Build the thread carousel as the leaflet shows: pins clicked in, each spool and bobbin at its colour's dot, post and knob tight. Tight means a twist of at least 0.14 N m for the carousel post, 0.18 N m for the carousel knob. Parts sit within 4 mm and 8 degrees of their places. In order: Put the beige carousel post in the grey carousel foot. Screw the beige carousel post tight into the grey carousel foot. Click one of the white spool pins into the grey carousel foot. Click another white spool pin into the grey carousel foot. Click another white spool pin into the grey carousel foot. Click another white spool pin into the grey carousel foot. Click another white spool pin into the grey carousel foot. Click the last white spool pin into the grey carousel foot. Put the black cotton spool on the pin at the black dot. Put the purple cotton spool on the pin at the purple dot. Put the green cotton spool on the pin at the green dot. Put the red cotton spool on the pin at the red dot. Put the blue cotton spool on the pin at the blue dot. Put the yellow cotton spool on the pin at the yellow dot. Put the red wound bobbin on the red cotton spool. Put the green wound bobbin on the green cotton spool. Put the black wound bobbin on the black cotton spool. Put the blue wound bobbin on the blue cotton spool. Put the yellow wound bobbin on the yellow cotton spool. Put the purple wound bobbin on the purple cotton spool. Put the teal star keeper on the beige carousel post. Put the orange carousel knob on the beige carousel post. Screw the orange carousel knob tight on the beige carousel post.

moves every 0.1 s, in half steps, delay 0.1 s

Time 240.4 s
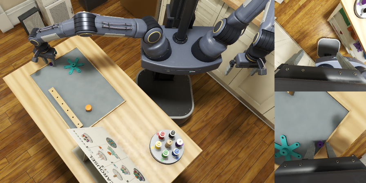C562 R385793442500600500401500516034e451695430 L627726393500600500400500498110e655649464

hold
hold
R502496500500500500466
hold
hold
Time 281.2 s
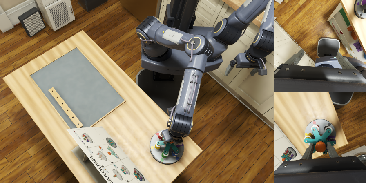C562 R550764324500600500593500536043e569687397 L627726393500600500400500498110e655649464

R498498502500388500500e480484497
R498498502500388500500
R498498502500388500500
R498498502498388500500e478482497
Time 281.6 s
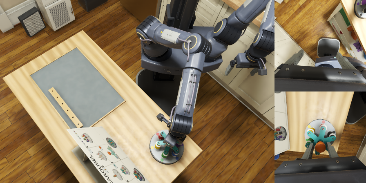C562 R550764323500600500531500595043e564682397 L627726393500600500400500498110e655649464

R500498502498386498500
R500498502500386500500
R498498502500388500500
R498498502500388500500e474488497
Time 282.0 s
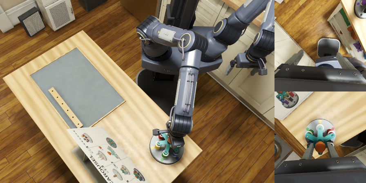C562 R550764323500600500460500592043e559678397 L627726393500600500400500498110e655649464

R498498502500388500500
R500498502500388500500
R500498502500388500500
R498500502500386500500
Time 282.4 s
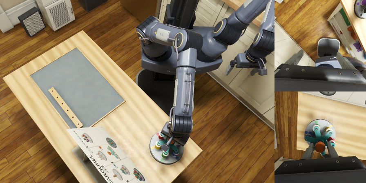C562 R550764323500600500403500524043e553675396 L627726393500600500400500498110e655649464

R498500502500400500500e476492495
R498498502498408498500
R500498502500402498500
R500498502500394500500
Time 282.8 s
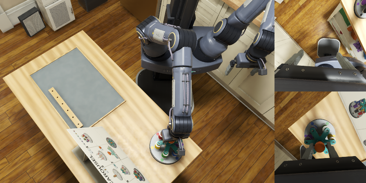C562 R550764323500600500408500462043e546673395 L627726393500600500400500498110e655649464

R500498502498390500500e474496497
R499498504498388500500
R500498502500386500500
R498498502500390500500
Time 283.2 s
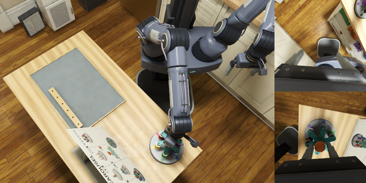C562 R550764324500600500473500404043e540672394 L627726393500600500400500498110e655649464

R498500502500388500500
R500498502498386500500
R500498502498388500500e474502495
R500498502500386500500
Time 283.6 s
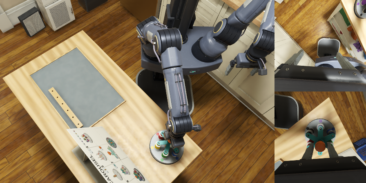C562 R550764323500600500542499409043e533672393 L627726393500600500400500498110e655649464

R500498502500386500500
R498498502500398500500
R498500502500436500500
R500500502500474500500
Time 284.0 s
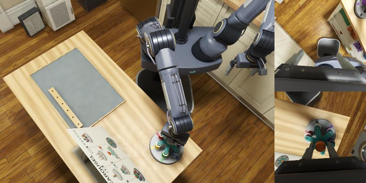C562 R550764323500600500593500464043e528673392 L627726393500600500400500498110e655649464

hold
R500498502500500498460
R500498502498500498460
R500498502498500500460
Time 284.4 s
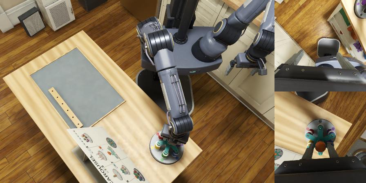C562 R550764323501600500595499469043e527673392 L627726393500600500400500498110e655649464

R500498502500500500460
R498498502502502500490
R497498504500502500490
R497498504500500500490
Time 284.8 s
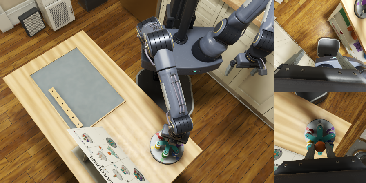C562 R550764323501600500595499468032e528673392 L627726393500600500400500498110e655649464

hold
hold
hold
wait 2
R498498502500544500500
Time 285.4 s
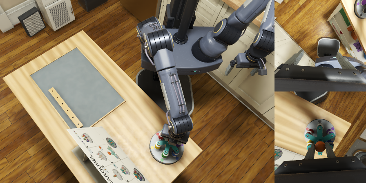C562 R550764323501600500594499467032e527673392 L627726393500600500400500498110e655649464

R498498502500588500500e530496504
R498498502502612500500
R498498502502612500500
R498498502500614502500
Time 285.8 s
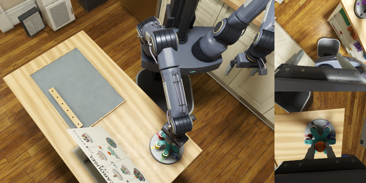C562 R550764323501600500551499414032e533672393 L627726393500600500400500498110e655649464

R498498502500612502500
R498498502502612500500
R498498502502612500500e538504505
R498498502502614500500
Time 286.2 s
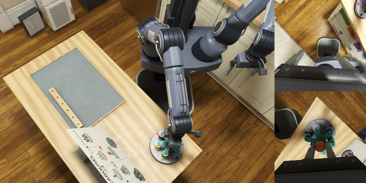C562 R550764323501600499472500404032e540672394 L627726393500600500400500498110e655649464

R500498502502612500500
R498498502502612500500
R498498502502612500500
R498498500500612500500e536512503
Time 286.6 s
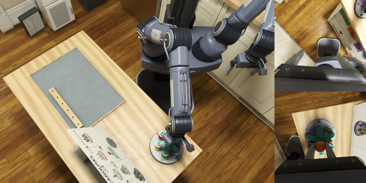C562 R550764324500600500411500455032e547673395 L627726393500600500400500498110e655649464

R498498500500610500500
R498498500500604500500
R498498500500594500500
R496498499500598500500
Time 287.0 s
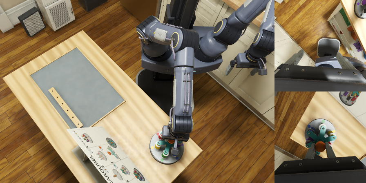C562 R550764324500600500404500527032e553675396 L627726393500600500400500498110e655649464

R496498499500608500500e532516502
R496498499500614500500
R496498499500614502500
R496498501500612502500
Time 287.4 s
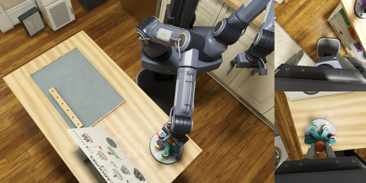C562 R551764324501600500460500592032e559679396 L627726393500600500400500498110e655649464

R496498501500614502500e532522502
R496498501500614502500
R496496501500612502500
R496496501502616500500
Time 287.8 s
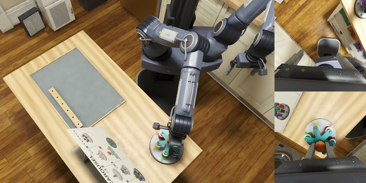C562 R551764323501600500530500595032e565682397 L627726393500600500400500498110e655649464

R496496501502616500500e524526499
R496498503502610500500
R497498504500606502514
R497496504500568500511
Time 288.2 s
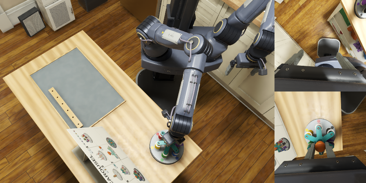C562 R551764323500600500590500544032e569687397 L627726393500600500400500498110e655649464

R496496503502526500500
hold
hold
hold
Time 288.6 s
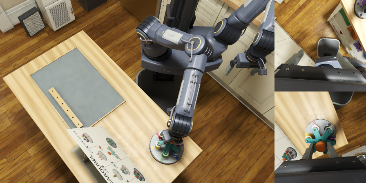C562 R550764323500600501594500533043e570687397 L627726393500600500400500498110e655649464

R500500502
hold
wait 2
R500498502498456500500
R500498502498412500500e488488498
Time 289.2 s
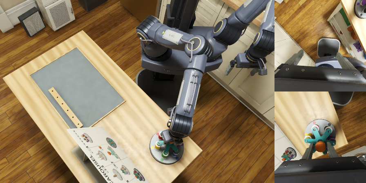C562 R550764323500600500590500543043e569687397 L627726393500600500400500498110e655649464

R498498502500388500500
R498500502500386500500
R498498502500388498500
R498498502500388500500e476482497
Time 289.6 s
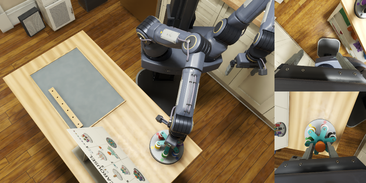C562 R550764324500600500531499595043e564682397 L627726393500600500400500498110e655649464

R498498502498386500500
R500498502498388500500
R498498502500386500500e474486497
R498498502500386500500
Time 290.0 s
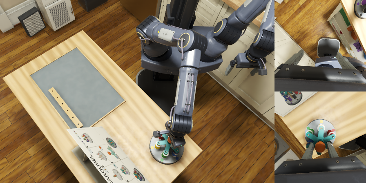C562 R550764323500600500442500582043e559678397 L627726393500600500400500498110e655649464

R500498502500386500500
R498498502500390500500
R500498502500386500500e473490494
R498498502500388500500
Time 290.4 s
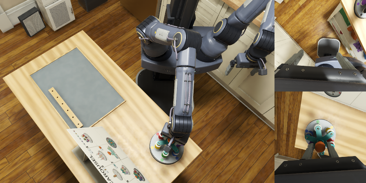C562 R550764323500600500403500524043e553675396 L627726393500600500400500498110e655649464

R500498502500398500500
R498498502500408500500
R500498502500402500500
R500500502500394500500e474496495
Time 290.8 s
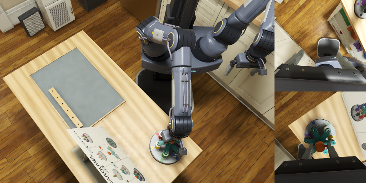C562 R550764323500600500412500453043e547673395 L627726393500600500400500498110e655649464

R500498502500390500500
R498498502500388500500
R498498502500386498500
R498498502500388498500e471500494
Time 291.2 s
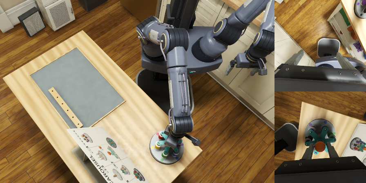C562 R550764323500600500473500404043e540672394 L627726393500600500400500498110e655649464

R500498502498388500500
R502498502498388500500
R500500502500388500500
R498500502500386500500
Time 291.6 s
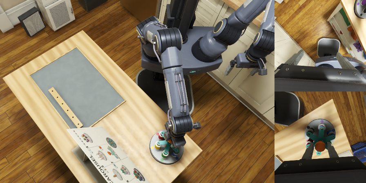C562 R550764323500600500551500414043e534672393 L627726393500600500400500498110e655649464

R498498502500386500500
R500498502498394500500e476504495
R500498502498432498500
hold
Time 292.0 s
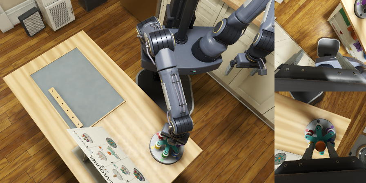C562 R550764323501600500594499467043e528673392 L627726393500600500400500498110e655649464

R498498502500496500500
R500500502500500500460
R500500502500502500460
R500498502500502500460
R500498502500500500462
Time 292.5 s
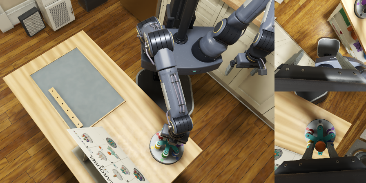C562 R550764323501600500595499469032e528673392 L627726393500600500400500498110e655649464

hold
hold
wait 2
R498498502500544500500
R498498502500590500500
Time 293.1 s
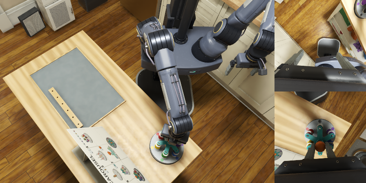C562 R550764323501600500594499466032e529673392 L627726393500600500400500498110e655649464

R498498502502610500500
R498498502502612500500e536498505
R498498502500614500500
R498498502502612502500
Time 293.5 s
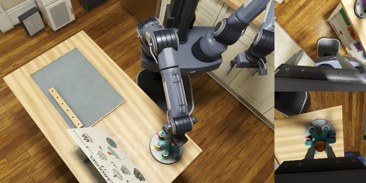C562 R550764323501600500532499405032e535672393 L627726393500600500400500498110e655649464

R498498502502610502500
R498498502502614502500
R498498502502612500500e536506505
R498498502500614500500
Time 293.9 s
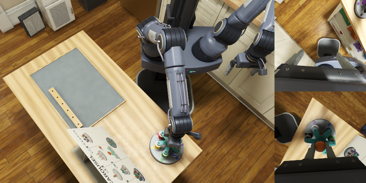C562 R550764324500600500462500407032e542672394 L627726393500600500400500498110e655649464

R498498502500612500500
R498498502502614500500
R498498500502614500500
R498498500500610500500e536514503
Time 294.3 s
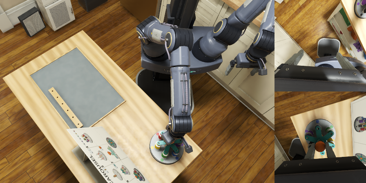C562 R550764324500600500407500464032e549674395 L627726393500600500400500498110e655649464

R498498500500602500500
R498498500500594500500
R496498499498598500500
R496498499498608500500
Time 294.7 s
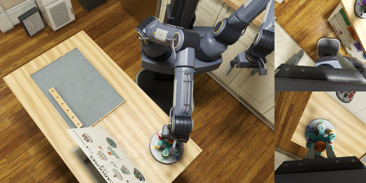C562 R550764324500600501406500535032e555676396 L627726393500600500400500498110e655649464

R496498499500612502500e534518503
R496498499500610502500
R496498501500612502500
R496496501500614500500
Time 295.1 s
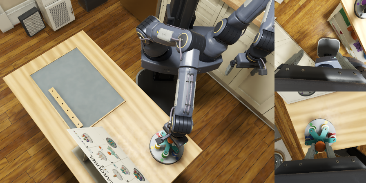C562 R551764324500600500470500595032e561680397 L627726393500600500400500498110e655649464

R496496501500614500500e528522502
R496496501500614502500
R498496502502614502500
R496496501502614500500
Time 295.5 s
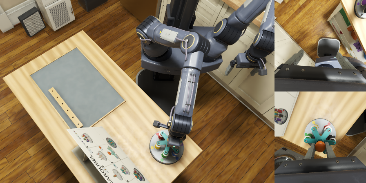C562 R550764323500600500540500592032e566684397 L627726393500600500400500498110e655649464

R498496502500614500500e522524499
R498496502500606500514
R497496504500566500511
R497496504500526500500
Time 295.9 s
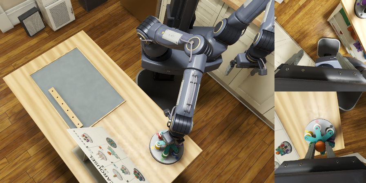C562 R550764323500600500594500535041e570687397 L627726393500600500400500498110e655649464

hold
hold
hold
hold
R498500502500456500500
